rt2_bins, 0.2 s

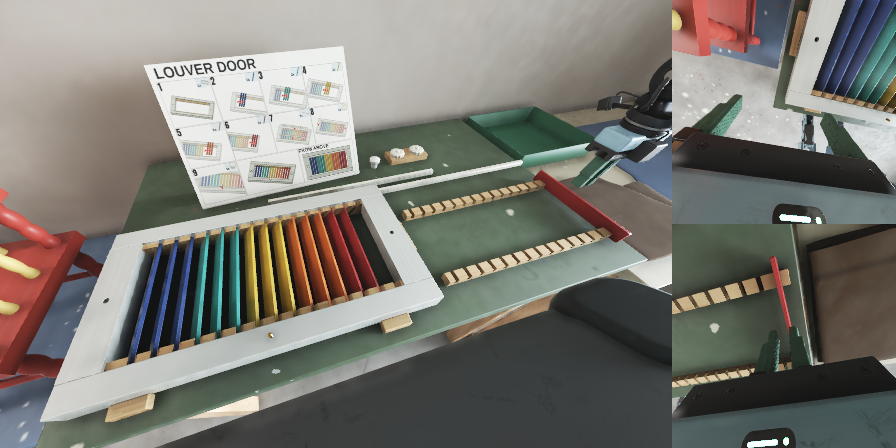R 432 -677 927, -1 2 -100, 0 -100 -2, 16. L 341 351 1029, 0 0 -100, 0 -100 0, 110. Base. Camera 203 -21 1258, 61 -18 -77, -28 -96 0

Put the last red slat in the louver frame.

0 128 124 124 127 128 128 219 128 128 128 128 128 128 0 128 128 128
